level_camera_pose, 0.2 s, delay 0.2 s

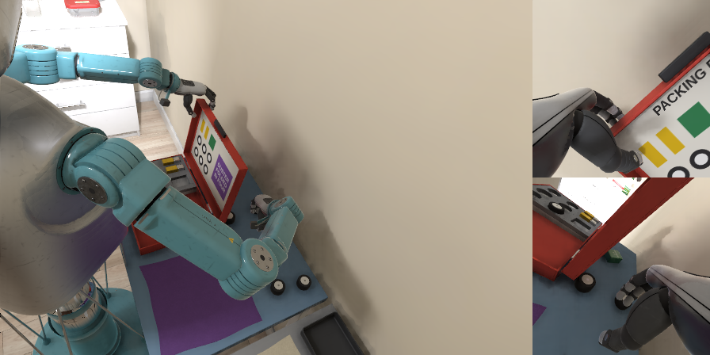R 113 898 662, -10 99 4, -25 -7 97, 54, tips 15 12 125, 21 81 125, 4 81 125. L -107 721 970, 27 95 15, -84 30 -45, 50, tips 15 -14 124, 21 -79 125, 4 -79 125. Base. Camera 986, 12 72 68, 99 -16 0
R528724416490599504475493597054t500500500i500500500m500500500 L473680492527595515416530455050t500500500i500500500m500500500 B500500500

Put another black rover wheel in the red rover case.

R530729438498600501483499598054i500500501 Li500501500
